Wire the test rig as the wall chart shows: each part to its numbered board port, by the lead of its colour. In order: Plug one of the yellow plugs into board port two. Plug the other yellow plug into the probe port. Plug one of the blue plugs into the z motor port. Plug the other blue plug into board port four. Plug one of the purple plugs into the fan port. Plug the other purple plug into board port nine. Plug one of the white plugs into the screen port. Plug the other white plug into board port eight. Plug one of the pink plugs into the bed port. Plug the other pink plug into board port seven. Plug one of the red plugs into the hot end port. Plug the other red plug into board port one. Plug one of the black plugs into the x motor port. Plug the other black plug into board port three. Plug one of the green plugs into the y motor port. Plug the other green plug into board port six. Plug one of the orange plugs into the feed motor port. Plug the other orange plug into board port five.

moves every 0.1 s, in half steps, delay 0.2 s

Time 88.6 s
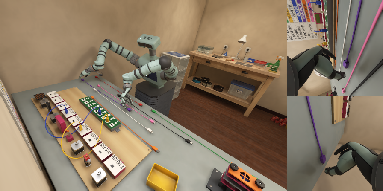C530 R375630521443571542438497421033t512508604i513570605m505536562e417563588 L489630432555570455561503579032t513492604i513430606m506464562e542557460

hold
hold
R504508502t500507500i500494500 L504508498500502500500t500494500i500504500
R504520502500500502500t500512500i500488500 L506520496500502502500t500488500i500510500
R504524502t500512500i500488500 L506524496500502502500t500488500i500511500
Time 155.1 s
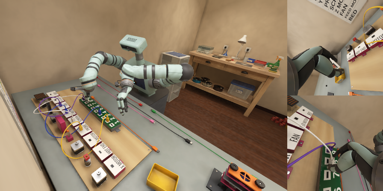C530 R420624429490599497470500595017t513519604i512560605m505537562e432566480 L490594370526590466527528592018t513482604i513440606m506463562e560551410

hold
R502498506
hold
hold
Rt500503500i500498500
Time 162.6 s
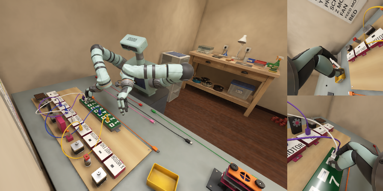C530 R420628431475592471425500566003t515529604i513550605m506538553e423558489 L490594370526590465527528592018t513482604i513440606m506463562e560551410

R498494502
hold
hold
hold
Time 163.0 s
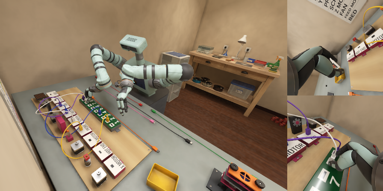C530 R419628430475593472425500566003t513529604i513550605m506538553e423558489 L490595370526590466527528592018t513482604i513440606m506463562e560551410

R500496504t502524490i505476488
Rt500508497i501491497
Rt500499500i500501500
Rt500499500i500501500
Rt500499500i500502500
Rt500499500i500502500
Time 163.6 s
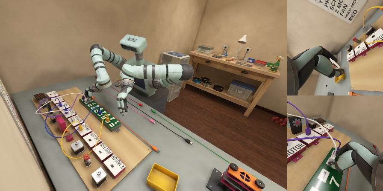C530 R419628430475593472425500566007t513525604i513553605m506538553e423558489 L490594370526590465527528592018t513482604i513440606m506463562e560551411

Rt500497500i500504500
Rt500497499i500503500
Ri500503500
Rt500499500
hold
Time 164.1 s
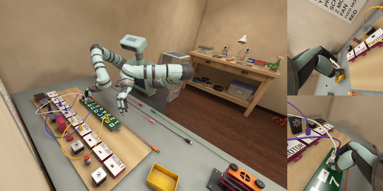C530 R419628430475593472425500566011t513523604i513555605m506538553e423558489 L490594370526590466527528592018t513482604i513440606m506463562e560551410

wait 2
Rt500501500
hold
R498484502502500496500
R496468498504500494500
R496462498506498494500t500499500m500500501
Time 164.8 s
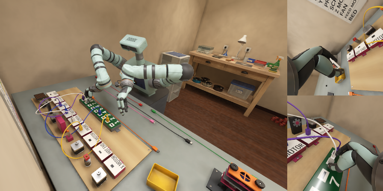C530 R419627430475593472425500566011t513523604i513555605m506538553e423557490 L490594370526590466527528592018t513482604i513440606m506463562e560551410

R496466498506498494500i500499500m500499504
R498478500m500498506
Ri499500500m500499506
R500496502500500500500m500500505
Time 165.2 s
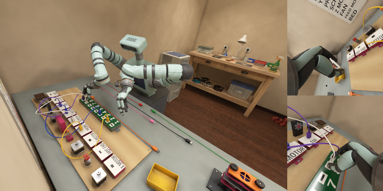C530 R419621429480595476424500565012t513522604i513556605m506537556e424554491 L490594370526590465527528592018t513482604i513440606m506463562e560551410

hold
hold
Rt500501500i501498500m499500501
Rt500504500i501496500
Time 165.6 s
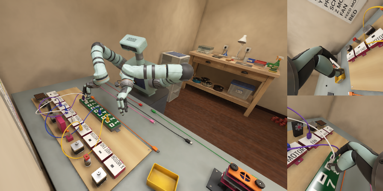C530 R419620429480595477424500565011t513522604i513556605m506536562e425554491 L490594370526590466527528592018t513482604i513440606m506463562e560551411

hold
Ri500496500
Rt500503500i500496500
Ri500496500
Rt500503500
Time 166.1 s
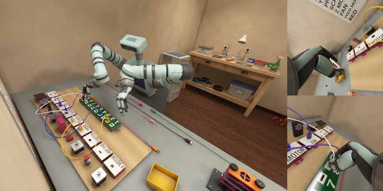C530 R419620429480595477424500565004t513527604i513551605m505536562e425554491 L490594370526590466527528592018t513482604i513440606m506463562e560551410

Rt500501500i500499500
Rt500505499i501494498
Rt501514495i503485494m500500498
Rt502522491i504477489m500500497
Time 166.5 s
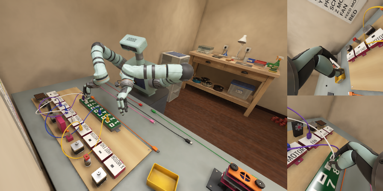C530 R419620429480595477424500565001t513529604i514549605m505536562e425554491 L490594370526590466527528592018t513482604i513440606m506463562e560551410

Rt502518492i503482491
Rt501512495i501489495m501500497
R500496502t500507498i500493498
R500498502t500502500i500498500m500500497
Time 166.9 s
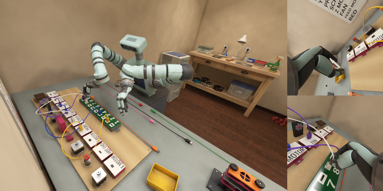C530 R419620429480595477424500565000t513533603i514543603m505536559e425554491 L490594370526590466527528592018t513482604i513440606m506463562e560551410

R500508502m500500499
R500518502t501504499i501497499
R500528502
R498534502t501506498i501495498m500500499
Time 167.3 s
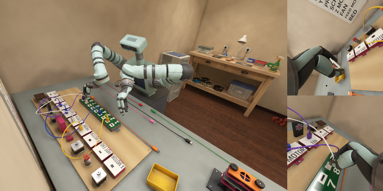C530 R419622429479595476424500565000t513532604i514544604m506537557e425555490 L490594371526590465527528592018t513482604i513440606m506463562e560551410

Rt500504499i500497499m500501498
hold
R502512500t500507498i500497499
R502504502i500496499m500500498
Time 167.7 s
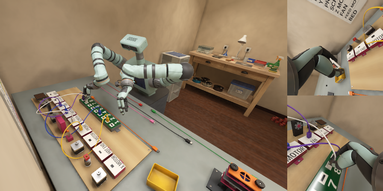C530 R418622429479595476424500565000t514531604i515542603m506537555e424556490 L490594371526590465527528592018t513482604i513440606m506463562e560551410

R502502502
Ri500496499
R502502504t500504499i500497500
Rt500503499i500499500m500500501
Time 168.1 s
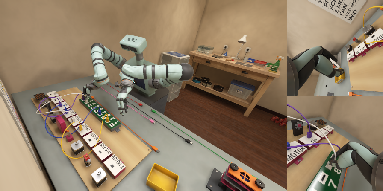C530 R418622429479595476424500565000t514532604i514543604m506537553e424555490 L490594370526590466527528592018t513482604i513440606m506463562e560551410

Rt500501500i499500500m500500502
R504500504i500501500m500500503
R506498506m500499503
R504494506t499501500m500499503
R502492506t499500500m500500503
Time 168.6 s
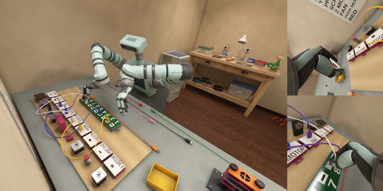C530 R419622429480595476424500565000t514531604i514544605m506537556e424555490 L490594370526590466527528592018t513482604i513440606m506463562e560551410

R502490504i499500500
R502490504m500500502
hold
Ri500499500
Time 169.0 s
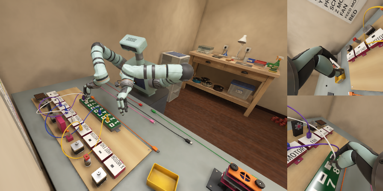C530 R419621430480595477424500565000t513531604i514546605m506537559e425554491 L490594370526590465527528592018t513482604i513440606m506463562e560551411

Rm500500501
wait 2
Rt500497500i500503500
Rt500492500i499510500m500500501
Rt500488500i499514500m500500502
hold
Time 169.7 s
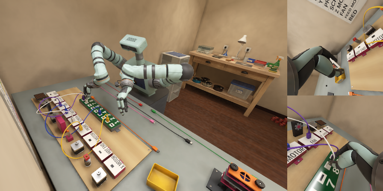C530 R419621430480595477424500565002t513528604i513549605m506537561e425554491 L490594370526590466527528592018t513482604i513440606m506463562e560551411

hold
hold
hold
R500496504
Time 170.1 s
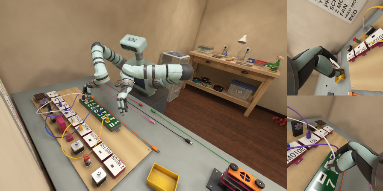C530 R419621430480595477424500565017t513519604i513560605m506537562e425554491 L490594370526590466527528592018t513482604i513440606m506463562e560551411

R502494506
R505490508
R513478517
R520466527e499482516
R516458535506494500500e496476524
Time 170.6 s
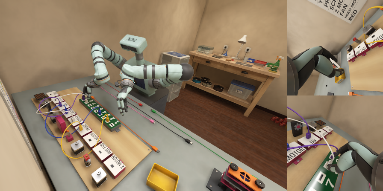C530 R420619431480595476424500565017t513519604i513560605m506537562e425552492 L490594370526590466527528592018t513482604i513440606m506463562e560551410

R503460538512486501500
R482466537522476501500
R461476538530466502500
R449478537534462500500
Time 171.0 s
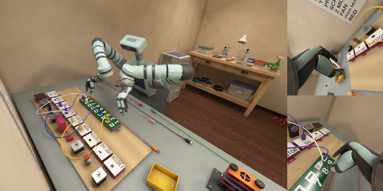C530 R421610439481597483418494556017t513519604i513560605m506537562e424545499 L490594370526590465527528592018t513482604i513440606m506463562e560551410

R447480537536460502500
R447480537536460502500e482488533
R449478537536460502500e470496534
R449480537536460502500e464502536
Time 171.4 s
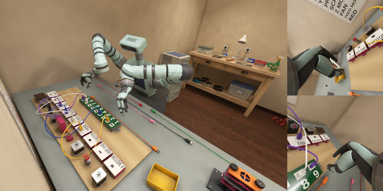C530 R411607446482598501406482529017t513519604i513560605m506537562e421540507 L490594370526590466527528592018t513482604i513440606m506463562e560551410

R449482539536460502500e463506538
R449482539536458502500e467504540
R449480537536458502500e467504542
R449480537536460502500e467506544
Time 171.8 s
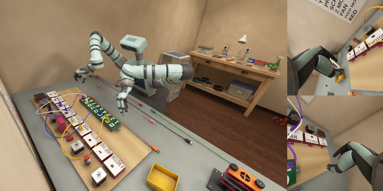C530 R399603454476595522403477493017t513519604i513560605m506537562e413540517 L490595370526590466527528592018t513482604i513440606m506463562e560551410

R449482539536460502500e473506544
R451482539534460502500e471510550
R451482539534460502500e471512550
R451482539536458502500
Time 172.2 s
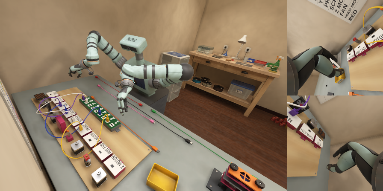C530 R387599463465586537411482458017t513519604i513560605m506537562e406541528 L490594370526590466527528592018t513482604i513440606m506463562e560551410

R453482537534460502500
R464484530528468504500
R474488522520478503500
R487494513510490501500
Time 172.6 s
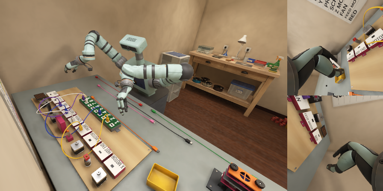C530 R376595470451574545429495430017t513519604i513560605m506537562e402542540 L490594370526590465527528592018t513482604i513440606m506463562e560551410

R498496504
R502496502500500500500
hold
hold
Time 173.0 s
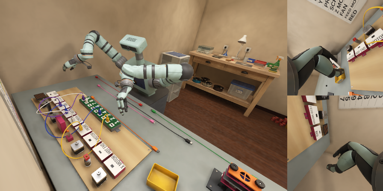C530 R373594472447571546434500425017t513519604i513560605m506537562e402542542 L490594370526590466527528592018t513482604i513440606m506463562e560551410

B493500500
B481500500
B468501500
B457502500
B449502500
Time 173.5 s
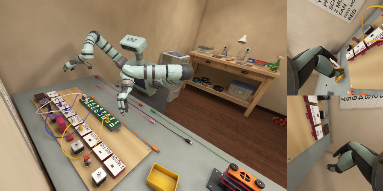C530 R376595476447571547434500425017t513519604i513560605m506537562e407542548 L492595373526590466527527592018t513482604i513440606m506463562e566551416

B443501500
B439501500
B439502500
B443502500
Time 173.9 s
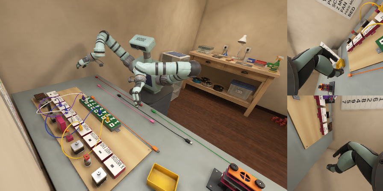C530 R395594496447571546434500425017t513519604i513560605m506537562e424542566 L512594394526590466527528592018t513482604i513440606m506463562e582551435

B449501500
B458501500
B469501500
B482500500
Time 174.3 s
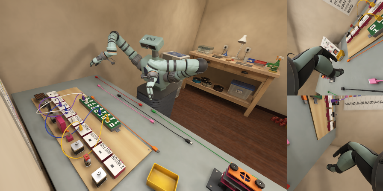C530 R411594514446571546434499425017t513519604i513560605m506537562e439542582 L528594412525590465527528592018t513482604i513440606m506463562e597551451

hold
hold
hold
R504494504
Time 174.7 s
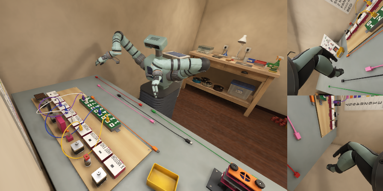C530 R413595516447571546434500425017t513519604i513560605m506537562e442543585 L530595414526590466527528592018t513482604i513440606m506463562e600551455

hold
hold
hold
hold
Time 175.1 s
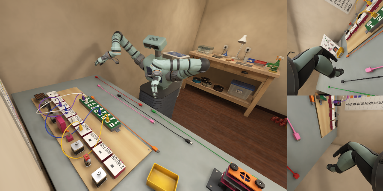C530 R413594517447571546434500425017t513519604i513560605m506537562e442542586 L530594415525590465527528592018t513482604i513440606m506463562e601551455

hold
hold
R504518494t500496500i500504500 L502514500501506490500t500503500i500496500
R507546482498500502500t500490500i500509500 L498538496499514480500t500509500i500491500
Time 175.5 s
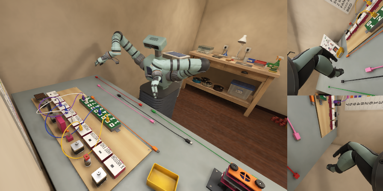C530 R413595516447571546434500425017t513519604i513560605m506537562e442542586 L530594414526590466527528592018t513482604i513440606m506463562e600551455

R510574467498498502500i500509500 L495562490500522468500i500490500
R511594459498498502500 L493578485501528460500
R513600459498498502500t500497500i500503500 L493584487499530458500
R513596463496498502500 L497586490499530458500t500502500
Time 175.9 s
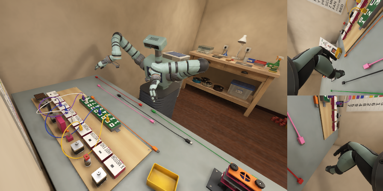C530 R415607511446571545435498424029t513510604i513568605m506537562e440547575 L530605413538584462543520588030t513489605i513431606m506463562e595553452

R510576473 L499580490500524468500
R507552484 L499570492501514480500
R504528494 L500548496501506490500
R502508500 L500526500
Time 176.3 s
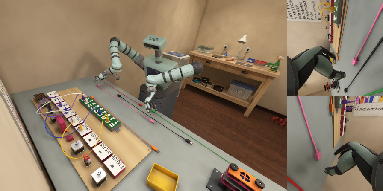C530 R417627503445571544435497424032t513508604i513570605m506537562e439555562 L529624409552572453563505578033t513492605i513430606m506463562e587558448

R502498502 L500508502
hold
hold
hold
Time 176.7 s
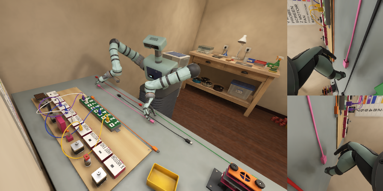C530 R417630503445571544435496424032t513508604i513570605m506537562e439556561 L529630409553571453564503577033t513492605i513429606m506463562e585559448

hold
hold
L502496502
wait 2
R502510504500498500500t500504500i500497500 L504508500500502500500t500497500i500502500
R502524504500496500500t500510500i500492500 L504520498t500491500i500508500
R500526504t500513500i500488500 L502522498498502502500t500488500i500511500
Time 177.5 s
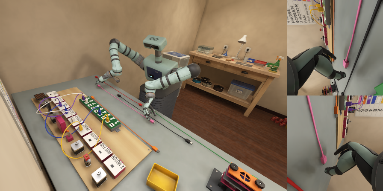C530 R417630503444571544435496424032t513509604i513570605m506537562e439556561 L529630409553571453564503576033t513492605i513430606m506463562e586560447

R500522504500498500500t500511500i500488500 L502520500498502502500t500489500i500512500
R502514502t500510500i500487500 L502514502t499490500i500513500
R502506502t500510500i500494500 L502506502t499490500
Rt500503500i501494500 L502500502t499494500i500507500
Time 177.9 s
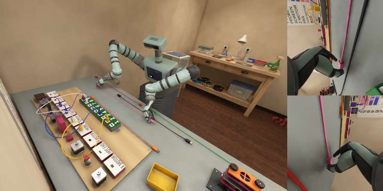C530 R417636503443571542437496422013t513521604i513557606m506537562e438559559 L529635408551571451566504575015t513480605i513442606m506463562e585562446

Rt500503500i501496500 Lt500496500
Rt500503499i501493498 L500498502t501498499i501506498
Rt501510497i502489496m500500497 Lt501492497i502511496m500500498
R502496502t501515495i502485494 L500494502t502487495i503515494m500500497
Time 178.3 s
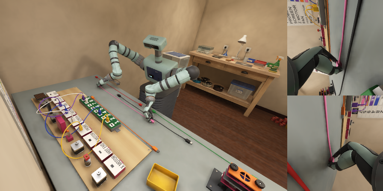C530 R417636503443571542437496422006t513526605i513552606m506537562e438559559 L529636408551571451566504575006t512474605i513448606m506463562e584563446

R502488502t502515495 L500488504t502485495
R504472500t502515495i502486495m500500497 L498472506t502484495i502514495m500500497
R508456497 L495456510500500502500t502485495
R506450496492506499500m500500497e501490510 L491448515499496508500m500500497
